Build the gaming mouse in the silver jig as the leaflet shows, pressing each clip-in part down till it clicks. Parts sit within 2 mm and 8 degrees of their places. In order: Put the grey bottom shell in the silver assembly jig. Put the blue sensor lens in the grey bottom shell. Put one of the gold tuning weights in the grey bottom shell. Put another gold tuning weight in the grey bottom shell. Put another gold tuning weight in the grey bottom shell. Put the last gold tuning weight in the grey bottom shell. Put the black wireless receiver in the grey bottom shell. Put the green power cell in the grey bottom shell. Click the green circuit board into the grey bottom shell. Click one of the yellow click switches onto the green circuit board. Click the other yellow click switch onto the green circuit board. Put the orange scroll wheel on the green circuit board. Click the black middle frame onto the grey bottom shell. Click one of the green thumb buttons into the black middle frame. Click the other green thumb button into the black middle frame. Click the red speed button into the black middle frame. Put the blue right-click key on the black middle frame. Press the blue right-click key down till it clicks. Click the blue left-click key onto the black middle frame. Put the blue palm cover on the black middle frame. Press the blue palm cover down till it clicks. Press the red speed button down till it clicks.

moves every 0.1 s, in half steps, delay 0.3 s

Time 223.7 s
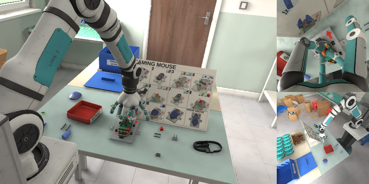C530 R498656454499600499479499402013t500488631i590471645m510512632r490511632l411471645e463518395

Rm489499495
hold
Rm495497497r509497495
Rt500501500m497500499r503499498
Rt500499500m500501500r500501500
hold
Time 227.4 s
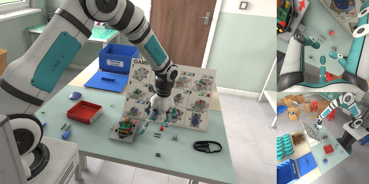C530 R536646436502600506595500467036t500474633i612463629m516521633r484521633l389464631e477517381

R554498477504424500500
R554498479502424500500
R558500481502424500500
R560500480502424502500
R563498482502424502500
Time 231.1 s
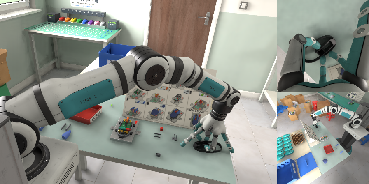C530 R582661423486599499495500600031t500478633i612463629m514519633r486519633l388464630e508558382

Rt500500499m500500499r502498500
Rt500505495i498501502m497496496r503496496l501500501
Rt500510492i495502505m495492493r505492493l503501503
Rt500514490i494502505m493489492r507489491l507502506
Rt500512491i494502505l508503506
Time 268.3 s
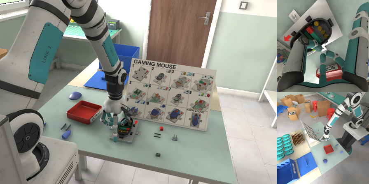C530 R483657444500600501402500521017t500484632i609464632m510513632r491514632l388464629e456512391

R500488498t500499502
R504478498
R508470499
R511468505t500500499
R513472511
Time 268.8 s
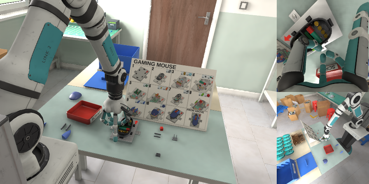C530 R483656444500600501402500521017t500483633i609464632m510513632r491514632l388464629e456511389

R509484507
hold
hold
R500498498
hold
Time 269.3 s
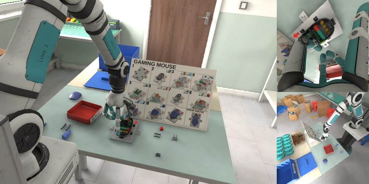C530 R486650446500600501402500521017t500483632i609464632m510513632r491514632l388464629e455509387

hold
R522490500500506500500t500496500m502503500r497503500
R550484501500518500500t500495500m503504500r497504500
R581488503500540500500
R601494503500560500500
R607496504500572500500
R605498505500576500500
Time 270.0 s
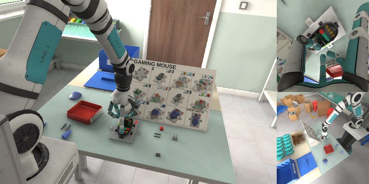C530 R496648446500600500407500536025t500479632i609464632m512516632r488517632l388464629e459511387

R603498503500576500500
R601502503500574498500
R597510503500568498500
R585522502500556500500
R554532501500536500500
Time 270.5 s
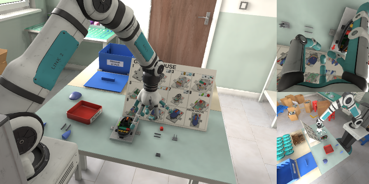C530 R525648448500600500454500589027t500478632i609464632m513517632r488517632l388464629e473520390

R524536500502518498500
R506522499
R500506498500502498500
hold
hold
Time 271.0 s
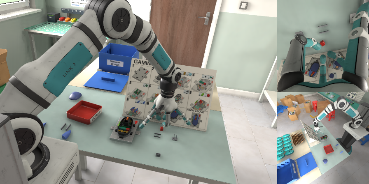C530 R538655449500600500483500599027t500478632i609464632m513517632r488517632l388464629e482529392

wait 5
R498498498
hold
R498496500
hold
R498498498
R498502498
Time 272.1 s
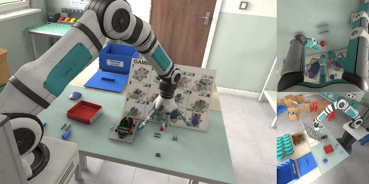C530 R538655449500600500483500599027t500478632i609464632m513517632r488517632l388464629e482529393

R498518498
R498534498
R498536498500502500500
R500526498
R500512498
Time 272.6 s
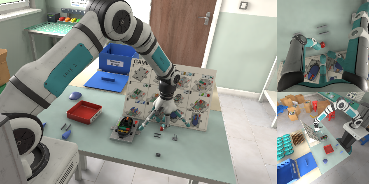C530 R538660449500600500483500599027t500478632i609464632m513517632r488517632l388464629e483531394

hold
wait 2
Rt500503500m498498500r502497500
Rt500505500m497496500r503496500
hold
Rt500504500m497496500r503496500
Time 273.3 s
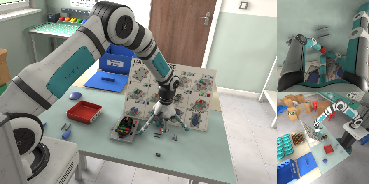C530 R538663449500600500484500599027t500478632i609464632m513517632r488517632l388464629e484533395

Rt500504500m497496500r503496500
Rt500504500m497496500r503496500
Rt500500499m500500499r500499500
Rt500503497i502499498m498498497r501497497l502500502
Ri501500499l504501504
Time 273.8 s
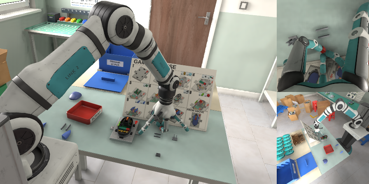C530 R538663449500600500484500599014t500485633i609464632m509512633r491512633l388464629e484533395

Rt500504498m498497498r502497497l505501504
Ri500500499r502497498
Rl501501501
Rl502501501
R498494500
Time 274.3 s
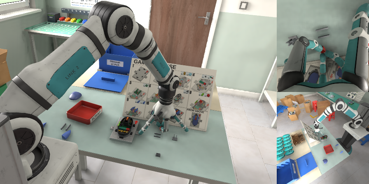C530 R538663449500600500484500599014t500485632i608465634m508512632r491512632l392465633e484533395

R498488500
R500486498
R500486498
R498472498500494500500t500505496i503499497m498497498r503496497l501500501
R494448499500484500500
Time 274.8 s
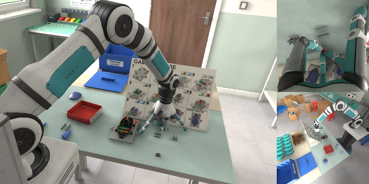C530 R538662449500600500484500599013t500485633i605466636m508512632r492512633l395466635e483532394

R476434496500468500500t500506496i502499498m498496498l502500502
R445438495500446500500r503495496l503501502
R423454495500432500500t500507495i502499498m497495496r504494495l504501503
R415474496500426500500
R413490496500426502500t500508494i502499498m496494496r504493495l503501503
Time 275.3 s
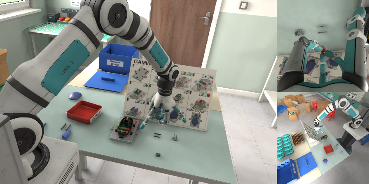C530 R532649448500600500460500591013t500485633i603466638m508512632r492512633l396466636e477523390

R413498494500428502500
R413500494500432500500t500509493i503499498m496493495r505492494l504501502
R413500494500438500500r505492493l501501500
R425504495500454502500t500510492i503500498m495493494l500501500
R447512495500474502500t500511492i501500499m495492494l503501501
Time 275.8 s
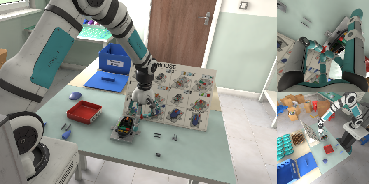C530 R508646447500600500410500544013t500485633i601467639m508511633r492512633l401467640e464513387

R472512497500488500500t500511491i499501501m495492493r506491492l504501503
R488506497
R498500498t500512490i497501502m494491492r507490491l504501502
Ri498500501l502501501
hold
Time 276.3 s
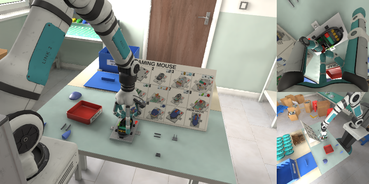C530 R495648446500600500402500521013t500485633i603467638m508511633r492512633l404469642e459511387

Rt500513489i497501502m493490492r507489490l503501501
Ri495502503
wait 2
R500502498503498514500i497501502l501500501
R500504498506494526500i496501502
R502504500506496518500
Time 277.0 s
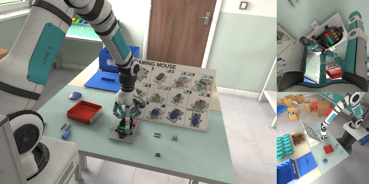C530 R495648446500600500402500521013t500485633i596469642m508511633r492512633l410471644e459511387

R502504500
R502502498
R504500496i498501501
R504502498499500494500
R500502498497500488500
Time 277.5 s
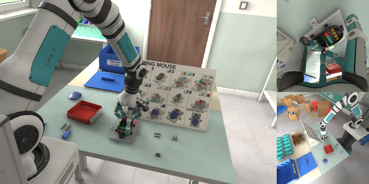C530 R495650447488599503402488518013t500485633i592470644m508511633r492512633l410471645e463513388

R494502499497500486500
R494500501497500484500
hold
R496498500500500496500
hold
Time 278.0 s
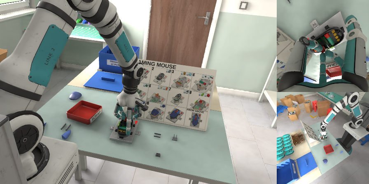C530 R496650447497600501402496519013t500485633i590471645m508511633r492512633l411471645e460512388

hold
R498502498
R498504498
R498504496
R495502494
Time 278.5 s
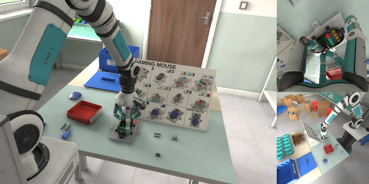C530 R496650447500600501402500519013t500485633i590471645m508511633r492512633l411471645e460512388

hold
R498502496
R498504496
R498504498
R498504498
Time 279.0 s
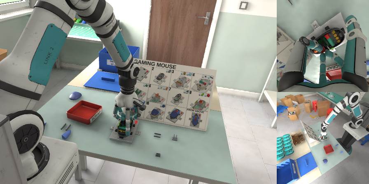C530 R496651446500600501402500519013t500485633i590471645m508511633r492512633l411471645e460512389

Ri499500500m494489491
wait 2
R498500498
R498496496
hold
R497498494
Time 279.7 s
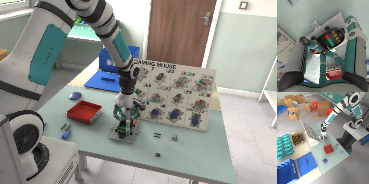C530 R495651446500600501402500519013t500485632i589471645m508512633r492512633l411471645e460512389

hold
R498500496
R498502498
R498504498
hold
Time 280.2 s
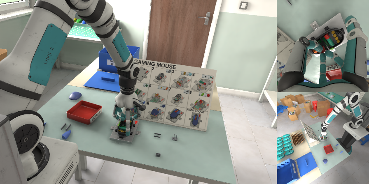C530 R495651446500600501402500519013t500485632i589471645m508511633r492512633l411471645e460512388

hold
R498502498t500507495m497494495r504494495
R500498500t500501500m500499500r500499500
R500496500t500499500m500501500r500501500
R500494498m501501500r499501500
R500490498t500498500m501502500
